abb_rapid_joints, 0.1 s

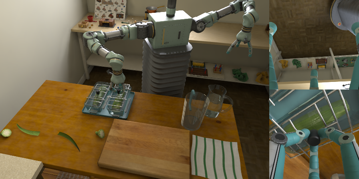R joints 97 87 -105 121 117 -100 -29, 337 -447 134, 0 0 -100, -8 100 0, 18, tips 0 -18 146, 15 8 146, -14 8 146. L joints 9 111 2 125 -100 105 -90, 300 428 302, 0 0 -100, 0 -100 0, 142, tips 0 82 147, 71 -41 147, -71 -41 147. Torso joints 453. Base. Camera 1374 -588 1031, -74 18 -65, 24 97 0
T_ROB_R: MoveAbsJ [97.3,86.6,-105.1,121.0,117.4,-100.0,-29.4], vmax, fine, tool0;
T_ROB_R: g_MoveTo 18.1;
T_ROB_R: Set_thumb [0.0,-17.8,145.6];
T_ROB_R: Set_index [15.1,8.3,145.9];
T_ROB_R: Set_middle [-14.2,7.9,145.9];
T_ROB_L: MoveAbsJ [8.7,111.0,1.7,125.1,-99.9,104.9,-90.0], vmax, fine, tool0;
T_ROB_L: g_MoveTo 142.1;
T_ROB_L: Set_thumb [0.0,82.0,146.6];
T_ROB_L: Set_index [71.1,-41.0,146.5];
T_ROB_L: Set_middle [-71.1,-41.0,146.5];
Set_torso [453.0];
Set_base [0.0,0.0,0.0];

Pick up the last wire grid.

T_ROB_R: MoveAbsJ [97.3,86.6,-105.1,121.2,117.3,-99.9,-29.1], vmax, fine, tool0;
T_ROB_R: g_MoveTo 3.2;
T_ROB_R: Set_thumb [0.0,-5.4,139.6];
T_ROB_R: Set_index [-0.4,-1.7,136.9];
T_ROB_R: Set_middle [0.4,-0.3,137.4];
Set_base [0.1,0.0,0.0];
